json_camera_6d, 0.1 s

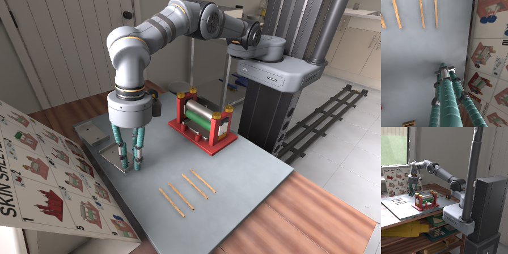R -161 97 580, -12 86 50, -13 49 -86, 25. Base. Camera 467, 3 -80 -60
{"arm": {"position": [-0.161, 0.097, 0.580], "rotation": [0.985, 0.164, -0.053, -0.128, 0.490, -0.862], "gripper": 0.025}, "base": [0.000, 0.000, 0.000]}

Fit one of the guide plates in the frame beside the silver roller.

{"arm": {"position": [-0.161, 0.099, 0.581], "rotation": [0.985, 0.167, -0.051, -0.128, 0.489, -0.863], "gripper": 0.000}, "base": [0.000, 0.000, 0.000]}
